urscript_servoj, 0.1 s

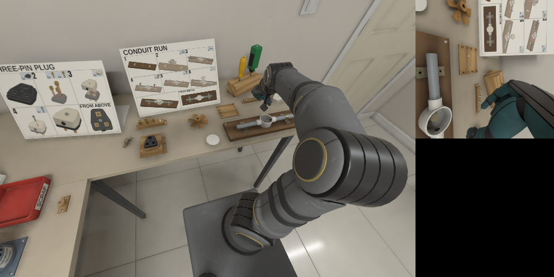R joints -48 -11 -71 111 -17 33 -48, 444 -219 151, 2 -57 -82, 93 31 -19, 23, tips 13 15 104, 13 64 105, 5 36 62. Torso joints 464. Base. Head -16 53. Camera 11 138 578, 58 -16 -80, -27 -96 0
servoj([-0.8424, -0.1899, -1.2380, 1.9434, -0.2990, 0.5829, -0.8320])
rq_move(183)
set_thumb([0.013, 0.015, 0.104])
set_index([0.013, 0.064, 0.105])
set_middle([0.005, 0.036, 0.062])
set_torso([0.464])
set_base([0.000, 0.000, 0.0000])
set_head([-0.2718, 0.9234])

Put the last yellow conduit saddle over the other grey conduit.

servoj([-0.8150, -0.2606, -1.0371, 1.9107, -0.3648, 0.7490, -0.8521])
rq_move(182)
set_thumb([0.013, 0.014, 0.104])
set_middle([0.005, 0.037, 0.062])
set_head([-0.2744, 0.9225])
